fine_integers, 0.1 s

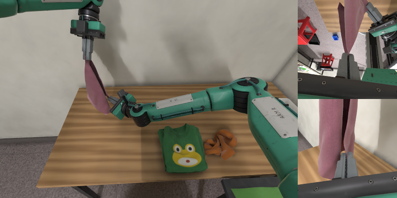R 616 151 942, 69 68 -25, 72 -62 30, 2. L 633 203 1157, -57 15 -81, -26 -97 0, 2. Base. Head -3 46. Camera 137 -4 1432, 69 -4 -72, -5 -100 0
61554,15120,94180,-19487,-11931,-17203,194,63316,20310,115702,-28881,3841,9371,194,0,0,0,-516,8004

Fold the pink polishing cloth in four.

61553,15119,94181,-19477,-11927,-17213,186,63322,20308,115703,-28881,3829,9373,261,-3,-2,2,-531,8001
